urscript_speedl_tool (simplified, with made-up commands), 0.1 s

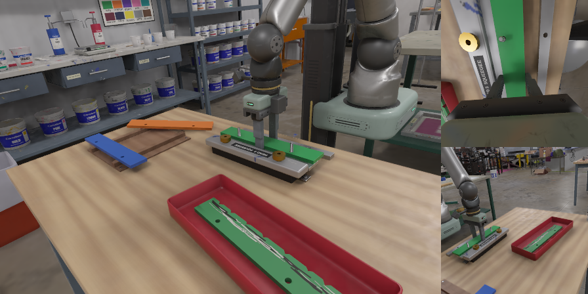R 87 300 627, 0 100 0, 70 0 71, 45. Base. Camera 341, -4 44 90, 100 9 0

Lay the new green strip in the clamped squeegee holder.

speedl(in_tool([0.000, 0.000, 0.000, 0.00, 0.00, 0.00]), a=5)
rq_move(115)
set_base([0.000, 0.000, 0.00])
